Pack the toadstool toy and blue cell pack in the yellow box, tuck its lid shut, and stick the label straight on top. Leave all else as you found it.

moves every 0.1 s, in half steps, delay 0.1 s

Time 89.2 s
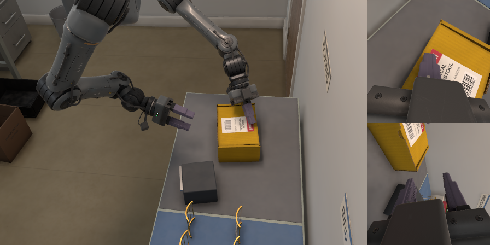C545 R486742494591530471531405499050e397671465 L540757502523567429405500469000e474680599

L493434523
L489424542500500500540
L484426553
L484434550500500500540
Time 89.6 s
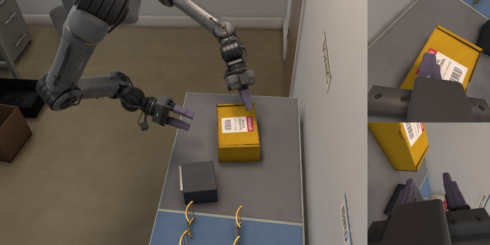C545 R486742494591530471531405499050e397671465 L537743508523567429405500469006e471679608

L489450538500500500537
L490464525
L496482512
L499496503
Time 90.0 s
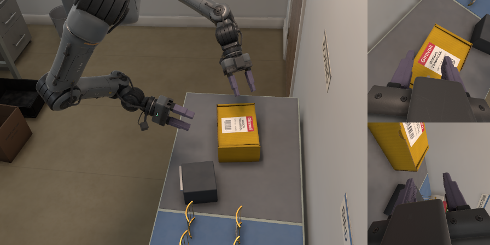C545 R486742494591530471531405499050e397671465 L535733516524567430405500469050e467675619

hold
L500500500
hold
hold
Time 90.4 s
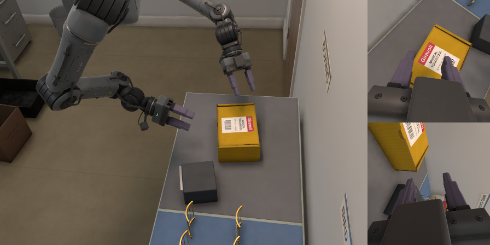C545 R486742494591530471531405499050e397671465 L535733516523567429405500469050e467675620

hold
hold
hold
hold
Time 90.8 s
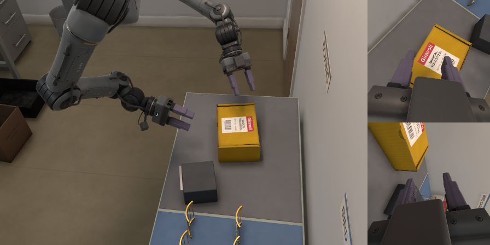C545 R486742494591530471531405499050e397671465 L535733516523567429405500469050e467675620

hold
hold
hold
hold
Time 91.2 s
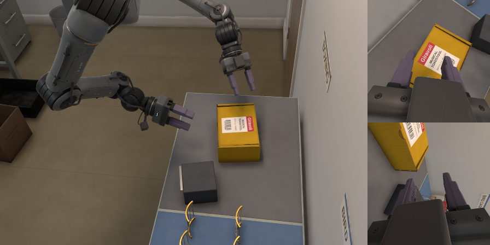C545 R486742494591530471531405499050e397671465 L535733516523567429405500469050e467675620

done
